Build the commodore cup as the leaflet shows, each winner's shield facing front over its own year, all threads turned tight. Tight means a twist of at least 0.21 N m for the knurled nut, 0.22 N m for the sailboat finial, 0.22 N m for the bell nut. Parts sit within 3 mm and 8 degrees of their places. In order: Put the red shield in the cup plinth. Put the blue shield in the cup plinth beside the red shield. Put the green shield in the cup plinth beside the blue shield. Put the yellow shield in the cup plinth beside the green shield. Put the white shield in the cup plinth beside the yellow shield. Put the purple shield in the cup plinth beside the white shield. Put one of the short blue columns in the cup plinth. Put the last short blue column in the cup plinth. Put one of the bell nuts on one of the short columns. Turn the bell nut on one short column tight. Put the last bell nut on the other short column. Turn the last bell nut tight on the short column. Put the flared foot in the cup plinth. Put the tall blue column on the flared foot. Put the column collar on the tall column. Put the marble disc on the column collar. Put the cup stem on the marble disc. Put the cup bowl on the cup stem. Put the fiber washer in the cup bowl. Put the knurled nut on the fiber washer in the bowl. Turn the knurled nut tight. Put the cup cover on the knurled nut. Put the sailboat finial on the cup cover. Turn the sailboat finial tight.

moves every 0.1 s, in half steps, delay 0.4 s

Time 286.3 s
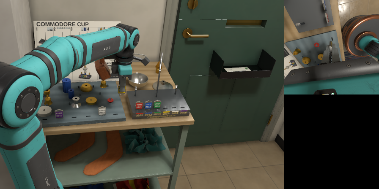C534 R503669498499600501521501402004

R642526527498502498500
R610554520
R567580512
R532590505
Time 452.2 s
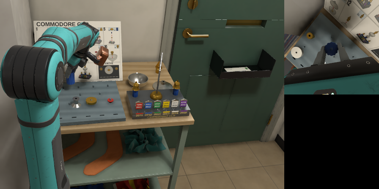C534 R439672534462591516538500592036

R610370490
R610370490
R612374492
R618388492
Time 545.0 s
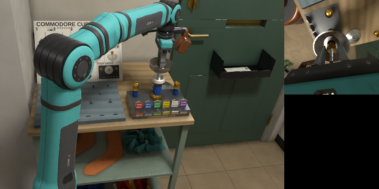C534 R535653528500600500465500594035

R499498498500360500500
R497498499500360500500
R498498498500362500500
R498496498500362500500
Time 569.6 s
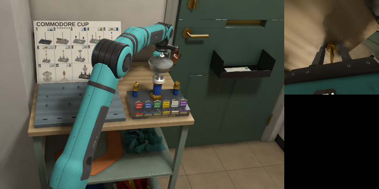C534 R542703600500600500540500592042

R499496498500500500472
hold
hold
hold
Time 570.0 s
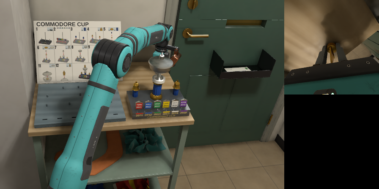C534 R542703600500600500540500592027

R497472497
R497442493500494500500
R495402474502480499500
R494376450500464500500
R492358432500450500500
R491354423500444500500
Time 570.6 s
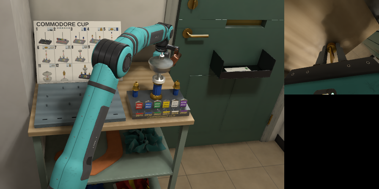C534 R542700600500600500540500592027

R492354421500440500500
R491354420500440500500
R492352420500440500500
R491352420500440500500
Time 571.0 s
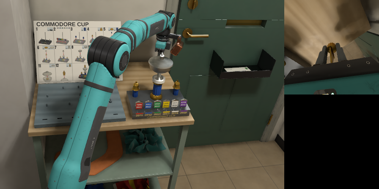C534 R541679591500600500517500599027

R492352419500440500500
R491358417498440500500
R490376408498440499500
R488396395498440499500
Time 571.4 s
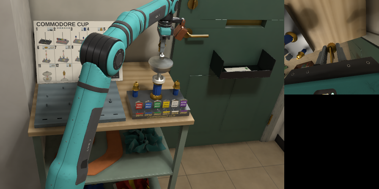C534 R540656578500600501482499598027

R488426377500440500500
R487452360500440500500
R486474348500440500500
R483490347500442500500
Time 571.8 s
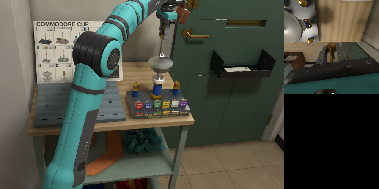C534 R539635564500600500449500586027

R487506370500452500500
R489518402500464500500
R494518443499480498500
hold
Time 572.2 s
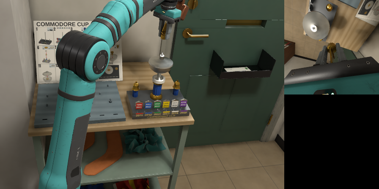C534 R537629540500600500423500564027

hold
R498498497
hold
hold
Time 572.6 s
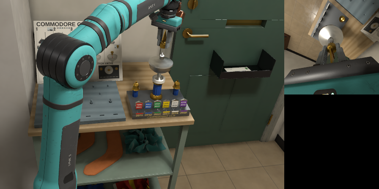C534 R536632528500600500414500551027

R498510497
R498524497
R498532497
R496530498
R496526498
R496522498
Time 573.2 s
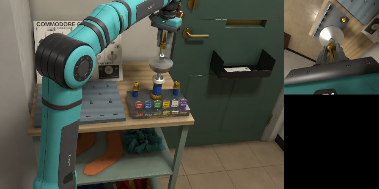C534 R536633527500600500414500551027

R499514498
hold
R498502497500498500500
hold
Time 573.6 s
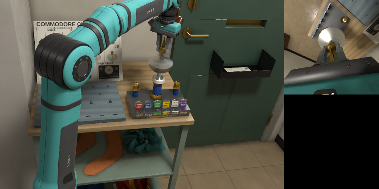C534 R535638527500600500414500551027

hold
hold
R498502497500540500504
R498502497500578500500
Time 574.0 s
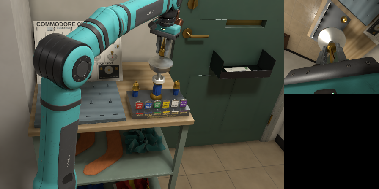C534 R536639527500600500414500550027

R498502497500610500500
R497502497500620500500
R497502497500622500500
R498502499500622500500
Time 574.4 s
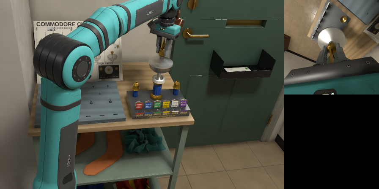C534 R536639527500600500423500564027

R499502497500622500500
R498502498500624500500
R498502498500624500500
R498502498500624502500
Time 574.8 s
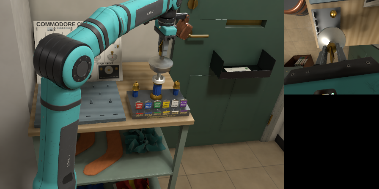C534 R535639528500600500481500598027

R499502498501622502500
R499502498501616502500
R499502498500584500500
R497502497500540500523
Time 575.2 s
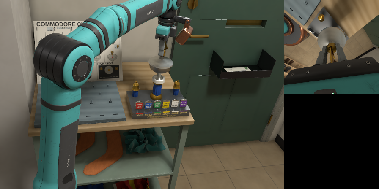C534 R535639528500600500549500587027

R498500496500474500500
R498496496500418500500
R498492496500380500500
R498494499500366500500
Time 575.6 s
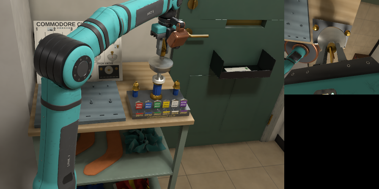C534 R536640528500600500586500552035

R499496498500364500500
R499496498502362499500
R497496497502362499500
R498498498502362498500
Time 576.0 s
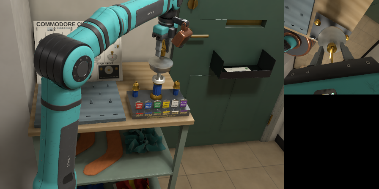C534 R536639527500600500555500584050

R498498498500362498500
R499498497500362500500
R497496496500362500500
R497496497500362500500
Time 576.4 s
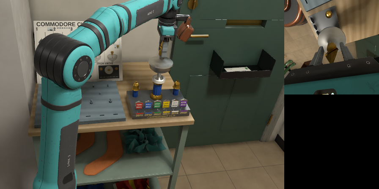C534 R536639527500600500469500595050

R499496498500362500500
R497498499500362500493
R498498499500362500500
R498498498500370500493
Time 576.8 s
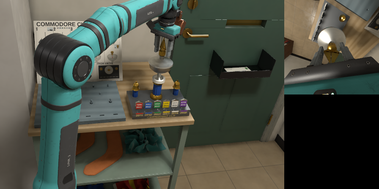C534 R536639527500600500411500545050

R498496498500406500500
R499496497500448500493
hold
R498498499500496500493
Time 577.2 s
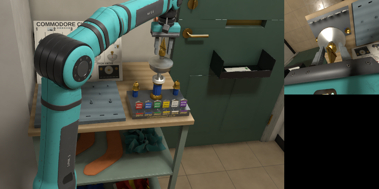C534 R536639527500600500405500468036

hold
R497498498500508500500
R497498498502544501500
R497498498502588501493
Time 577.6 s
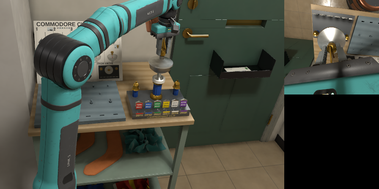C534 R536639527500600500415500447027

R498498499500620500504
R498498499500634500500
R498498498500636500500
R498498498500638500500
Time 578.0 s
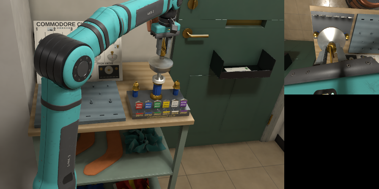C534 R536639527500600500406500466027

R498498498500638500500
R499498498500638500500
R499498498500638500500
R499498499500638500500
